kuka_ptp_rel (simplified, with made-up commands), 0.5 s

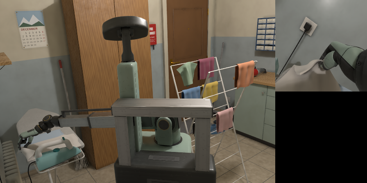R joints -84 84 206 206 63 -53 -76, -18 930 945, -35 32 -88, -61 64 47, 0, tips 13 43 122, 16 60 124, 7 45 63, -10 43 56. Torso joints 644. Camera -1105 -122 1656, 93 23 -28, 22 -97 -7

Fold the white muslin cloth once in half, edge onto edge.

PTP_REL {A1 4.75, A2 -5.45, A3 -20.0, A4 -20.0, A5 27.73, A6 -5.22, A7 -22.38}
SET_thumb({thumb_x -0.1, thumb_y 1.0, thumb_z 0.5})
